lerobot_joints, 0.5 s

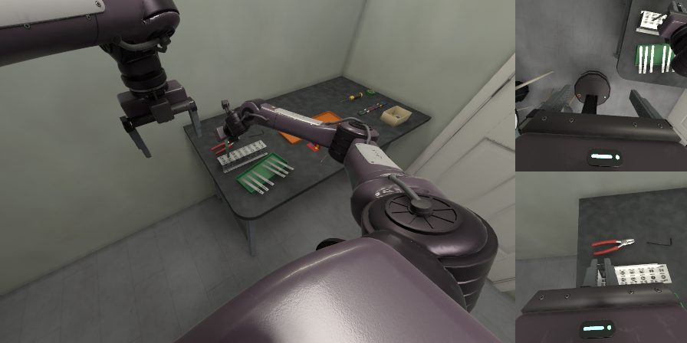R joints 63 48 -65 78 -43 -33 -82, 720 -303 174, 69 -4 -72, -6 -100 0, 12. L joints 134 -14 -121 60 -78 57 159, 506 -83 398, 0 0 -100, 0 -100 0, 110. Torso joints 772. Camera 119 -48 680, 53 -38 -76, -58 -81 0
{"right_j1.pos": 62.6, "right_j2.pos": 48.1, "right_j3.pos": -64.8, "right_j4.pos": 77.8, "right_j5.pos": -43.3, "right_j6.pos": -33.3, "right_j7.pos": -82.4, "right_grip.pos": 11, "left_j1.pos": 134.2, "left_j2.pos": -14.4, "left_j3.pos": -120.8, "left_j4.pos": 60.2, "left_j5.pos": -77.8, "left_j6.pos": 57.2, "left_j7.pos": 158.6, "left_grip.pos": 100, "t1.pos": 772.1}

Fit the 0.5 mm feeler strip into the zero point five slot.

{"right_j1.pos": 61.0, "right_j2.pos": 48.7, "right_j3.pos": -65.8, "right_j4.pos": 78.4, "right_j5.pos": -39.8, "right_j6.pos": -33.4, "right_j7.pos": -83.4, "right_grip.pos": 0, "left_j1.pos": 134.2, "left_j2.pos": -14.4, "left_j3.pos": -120.8, "left_j4.pos": 60.2, "left_j5.pos": -77.8, "left_j6.pos": 57.2, "left_j7.pos": 158.5, "left_grip.pos": 100, "t1.pos": 772.0}
